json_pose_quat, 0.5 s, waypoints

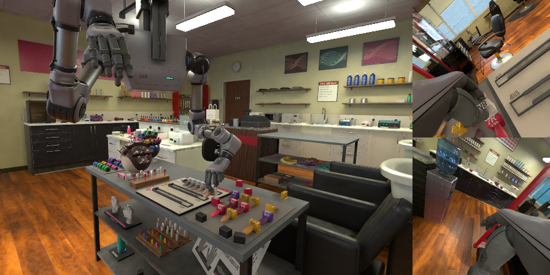R 541 -209 504, 6 12 -99, 100 3 7, 96, tips 15 -12 123, 26 105 124, 5 106 125, -16 106 122, -40 102 103. L 285 189 86, 5 -5 -100, -34 94 -6, 11, tips 15 -35 124, 22 -61 125, 5 -61 125, -11 -40 59, -27 -38 54. Base. Camera 1115 -271 431, -88 45 -13, 45 89 1
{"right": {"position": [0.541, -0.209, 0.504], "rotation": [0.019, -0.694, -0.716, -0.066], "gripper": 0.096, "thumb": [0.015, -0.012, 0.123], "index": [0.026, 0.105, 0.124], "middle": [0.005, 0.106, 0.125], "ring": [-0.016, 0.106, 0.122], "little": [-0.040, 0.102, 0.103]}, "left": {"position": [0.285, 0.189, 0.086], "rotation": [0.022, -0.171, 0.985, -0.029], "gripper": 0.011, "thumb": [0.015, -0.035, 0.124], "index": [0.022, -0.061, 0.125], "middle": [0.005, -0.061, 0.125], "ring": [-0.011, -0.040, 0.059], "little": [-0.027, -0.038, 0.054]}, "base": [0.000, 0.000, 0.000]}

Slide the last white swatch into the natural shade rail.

{"left": {"position": [0.198, 0.258, 0.086], "rotation": [0.063, -0.153, 0.981, -0.102], "gripper": 0.000, "thumb": [0.017, -0.055, 0.117], "index": [0.021, -0.052, 0.123], "middle": [0.005, -0.050, 0.121], "ring": [-0.012, -0.042, 0.057], "little": [-0.027, -0.039, 0.053]}}
